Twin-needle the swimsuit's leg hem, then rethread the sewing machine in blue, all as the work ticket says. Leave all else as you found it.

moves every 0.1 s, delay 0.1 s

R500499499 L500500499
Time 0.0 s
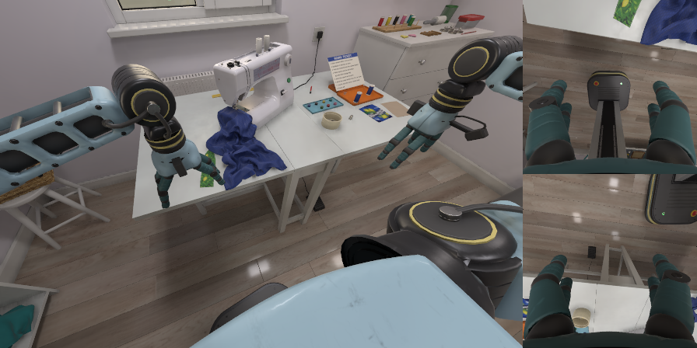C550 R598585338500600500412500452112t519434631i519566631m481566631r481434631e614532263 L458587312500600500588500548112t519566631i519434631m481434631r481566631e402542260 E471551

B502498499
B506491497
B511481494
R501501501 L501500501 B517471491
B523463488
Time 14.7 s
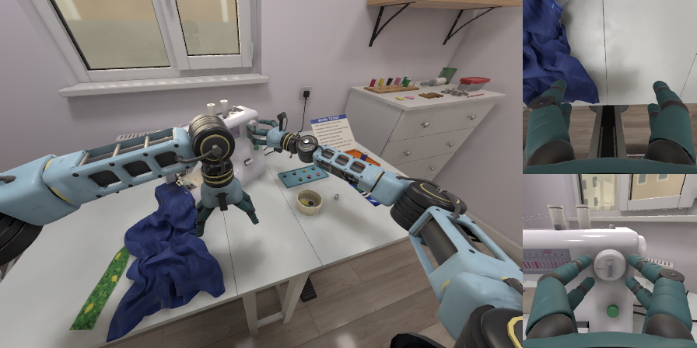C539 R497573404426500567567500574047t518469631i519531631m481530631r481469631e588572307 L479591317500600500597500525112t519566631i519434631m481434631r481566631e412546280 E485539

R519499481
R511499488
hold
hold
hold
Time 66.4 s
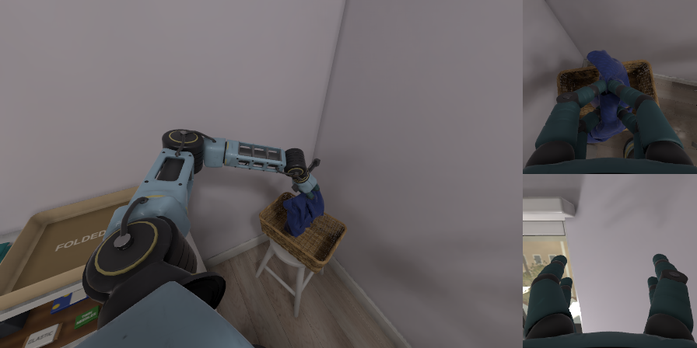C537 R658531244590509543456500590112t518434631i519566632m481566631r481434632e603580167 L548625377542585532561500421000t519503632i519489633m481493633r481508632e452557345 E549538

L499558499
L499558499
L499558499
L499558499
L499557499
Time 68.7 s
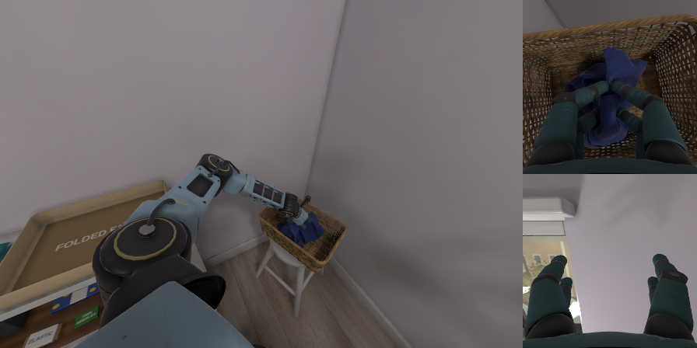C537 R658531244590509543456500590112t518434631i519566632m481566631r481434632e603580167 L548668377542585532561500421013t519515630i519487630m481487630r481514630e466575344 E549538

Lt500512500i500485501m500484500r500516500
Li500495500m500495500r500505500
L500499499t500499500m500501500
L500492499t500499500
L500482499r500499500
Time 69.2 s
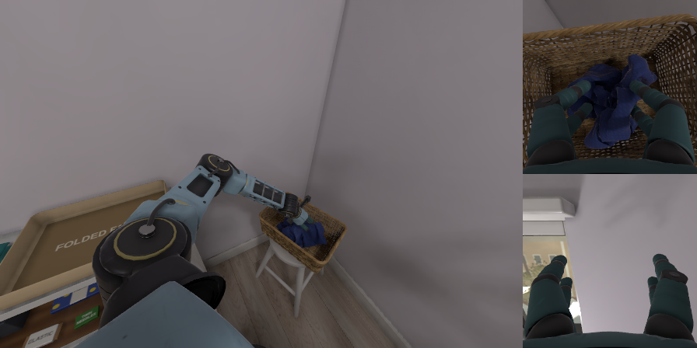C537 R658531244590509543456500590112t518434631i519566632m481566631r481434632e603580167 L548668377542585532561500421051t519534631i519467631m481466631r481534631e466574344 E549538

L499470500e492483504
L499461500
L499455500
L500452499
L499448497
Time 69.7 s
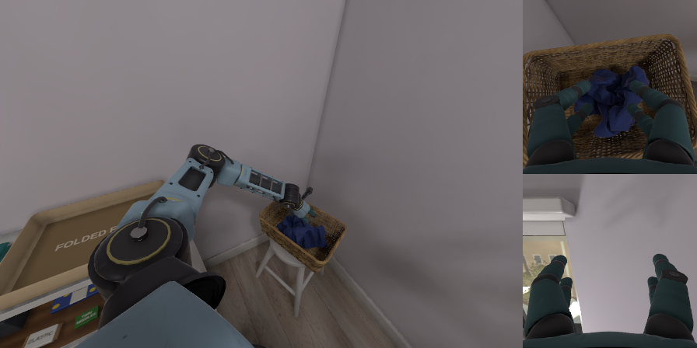C537 R658531244590509543456500590112t518434631i519566632m481566631r481434632e603580167 L548652377542585533562500421051t519534631i519467631m481467631r481533631e460566345 E549538

L496444494500499500500
L491436488501498499500
L487428481502497498500
L483423475503496497500
L481420471503495497500e465483490
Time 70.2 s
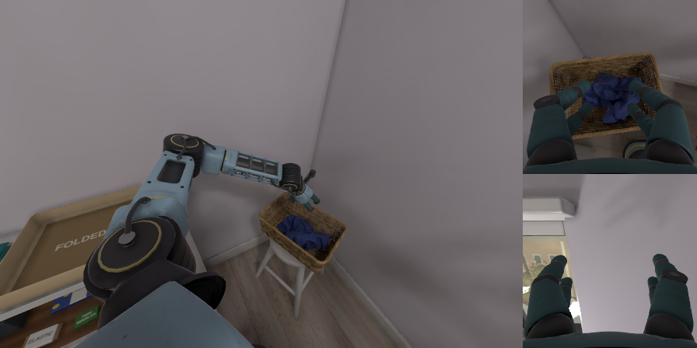C537 R658531244590509543456500590112t518434631i519566632m481566631r481434632e603580167 L544625372543583535564500423051t519534631i519467631m481467631r481533631e447558344 E549538

L480420469503495496500e467483488
L479419469503495496500
L479420468503495497500
L479420469503495497500
L481428472503495497500
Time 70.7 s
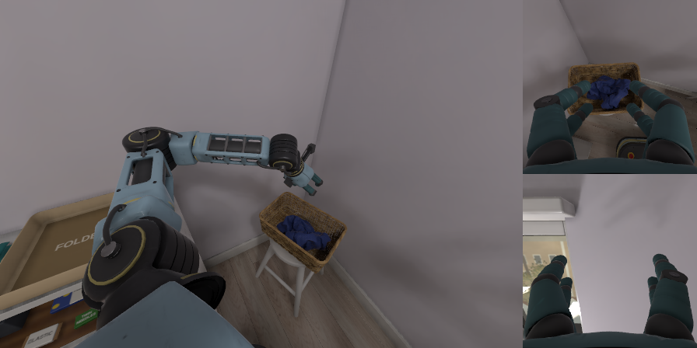C537 R658531244590509543456500590112t518434631i519566632m481566631r481434632e603580167 L537595361545579542569500427051t519534631i519467631m481467631r481533631e436554340 E549538

L484439476503496498500
L489459484
L494478491
hold
hold
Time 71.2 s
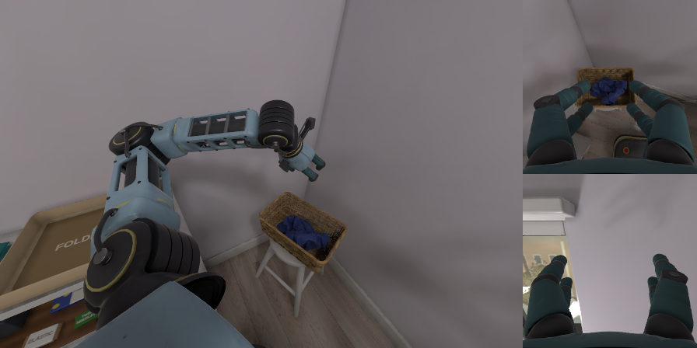C537 R658531245590509543456500590112t518434631i519566632m481566631r481434632e603580168 L531575353545577546572500430051t519534631i519467631m481467631r481533631e433551338 E549538

hold
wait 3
E495500
L499500500500500499500 E478501
E450501
E417502
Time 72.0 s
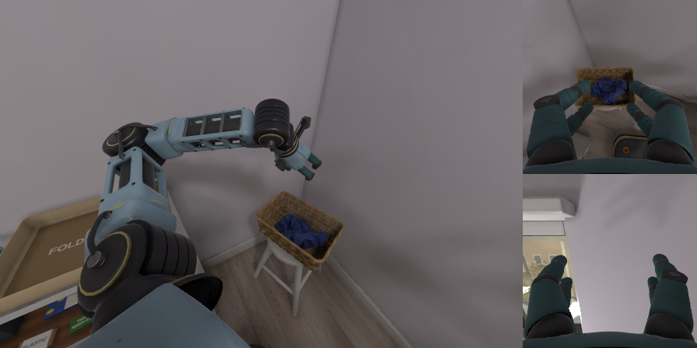C537 R656531256586509550450500587112t518434631i519566632m481566631r481434632e607580175 L522575355541577549576500436051t519534631i519467631m481467631r481533631e425551333 E545538

L500499499 E386503
E361504
E344505
E337505
E339504
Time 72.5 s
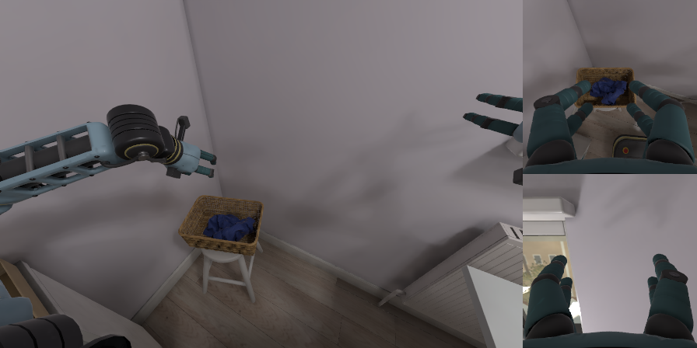C539 R603530350534509593406500535112t518434631i519566632m481566631r481434632e617580257 L437575341501577564600500499051t519534631i519467631m481467631r481533631e376550262 E505539

E352504
E373503
E402503
E437502
hold
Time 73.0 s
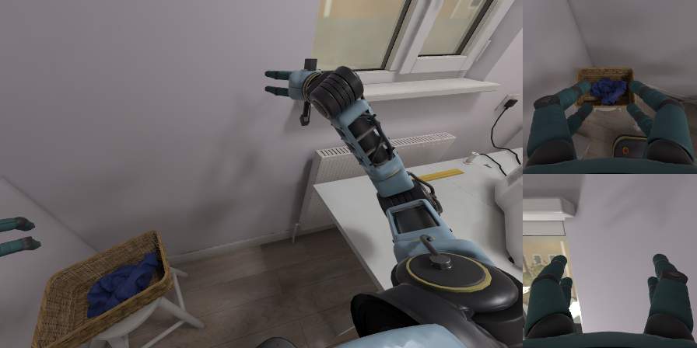C540 R511530389472509596404500472112t518434631i519566632m481566631r481434632e578579322 L383574282462577552581500559051t519534631i519467631m481467631r481533631e381550182 E468540

hold
hold
hold
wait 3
R501497499e500497500 L501497499e500496501
R501491499e500491500 L501491499e500490501
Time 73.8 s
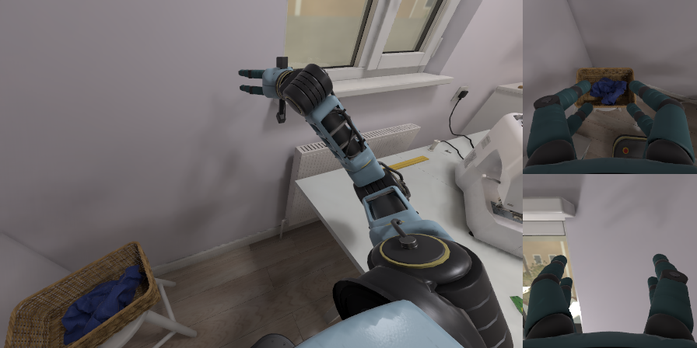C540 R503530389468509594405500467112t518434631i519566632m481566631r481434632e573579325 L380574277460577550578500563051t519534631i519467631m481467631r481533631e384550177 E466540

R501483499e500483500 L501483499e500482501
R501474499e498476501 L500475499e499476502
R501467499e497471502 L500468499e499472502
R501466499e497470502 L500467499e499470502
R500470499e499471501 L501469499e500470502
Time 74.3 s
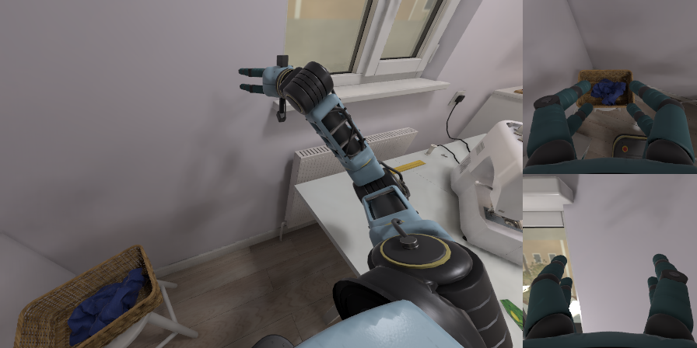C540 R504528389468509594405500467112t518434631i519566632m481566631r481434632e573579326 L380573277460577550578500563051t519534631i519467631m481467631r481533631e384549177 E466540

R500473499e500473500 L501472499e500472501
R501473499e500473500 L501472499e500473501
R501473499e500474500 L500473499e500473501
R501473499e500474500 L500474499e500474501
R501473499e499474500 L500474499e500474501
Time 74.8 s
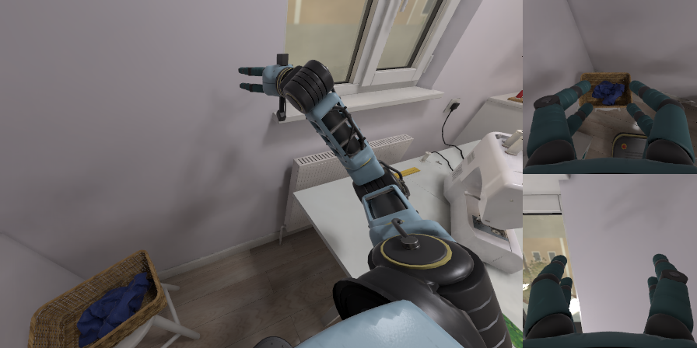C540 R503528389468509594405500467112t518434631i519566632m481566631r481434632e573579326 L380573277460577550578500563051t519534631i519467631m481467631r481533631e384549177 E466540

R501473499e500474500 L501474499e500473501
R501477499e501476499 L501476499e500474501
R501483498e503480497 L501483499e500478500
hold
hold
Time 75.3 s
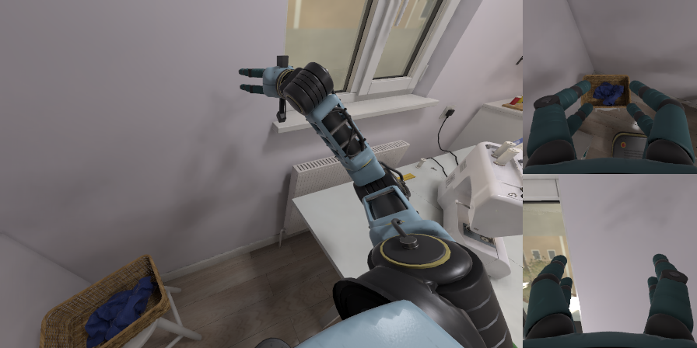C540 R504530389468509594405500467112t518434631i519566632m481566631r481434632e573580325 L380575277460577550578500563051t519534631i519467631m481467631r481533631e384550177 E466540

hold
hold
hold
R500499499 B497501500
B491502500
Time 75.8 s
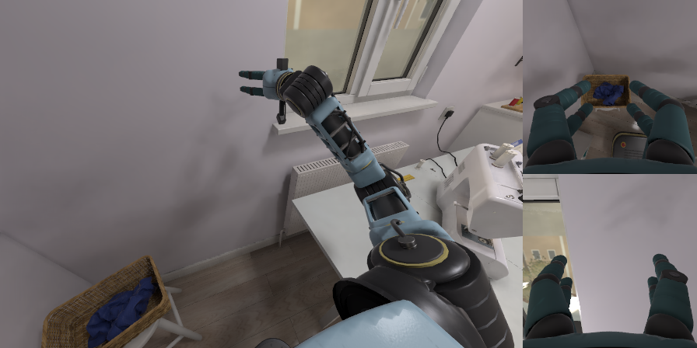C540 R504531389468510594405500467112t518434631i519566632m481566631r481434632e574580325 L380575277460577550578500563051t519534631i519467631m481467631r481533631e384550176 E466540

L501498498 B482504501
B474506501
B466508501
B459509502
B452510502
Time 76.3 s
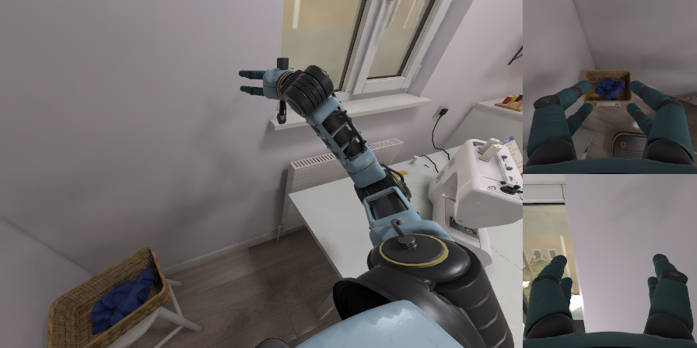C540 R504530389468509594405500467112t518434631i519566632m481566631r481434632e574580324 L381575276460577550578500563051t519534631i519467631m481467631r481533631e384550176 E466540

B447512502
B442513502
B437514503
B432515503
B430516503
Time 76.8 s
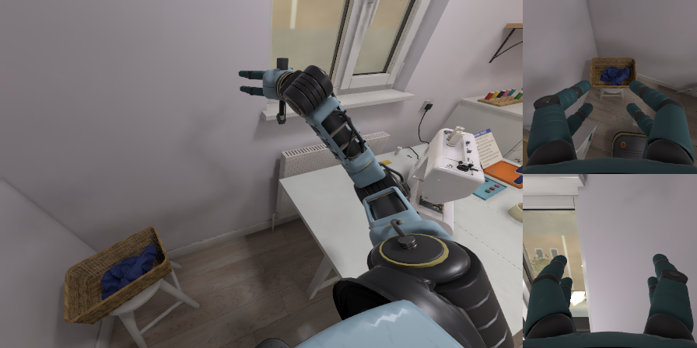C540 R504530389468509594405500467112t518434631i519566632m481566631r481434632e573580328 L380575276460577550578500563051t519534631i519467631m481467631r481533631e383550180 E466540

B428516503
B427516503
B426517502
B428517502
B430516503
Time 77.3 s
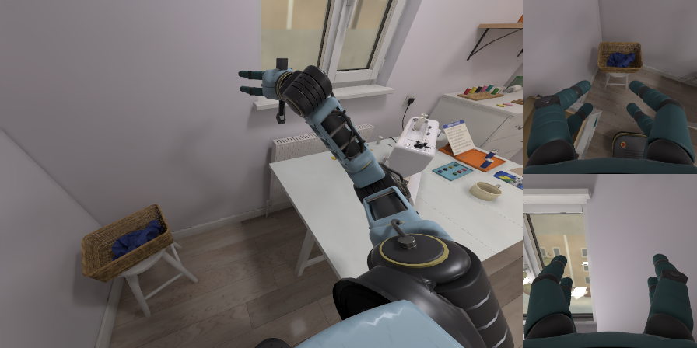C540 R503530389468509594405500467112t518434631i519566632m481566631r481434632e572580329 L380575277460577550578500563051t519534631i519467631m481467631r481533631e382550180 E466540

B432515503
B435514503
B440513502
B446512502
B452511502
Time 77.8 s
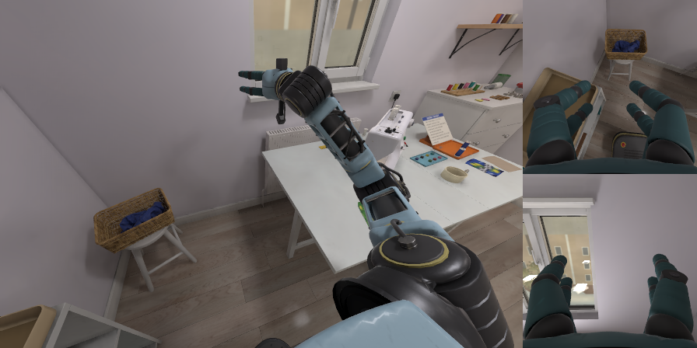C540 R503530389468509594405500467112t518434631i519566632m481566631r481434632e573580326 L380575277460576550578500563051t519534631i519467631m481467631r481533631e383550178 E466540

B458510502
B465508501
B472506501
B480504501
B488503501
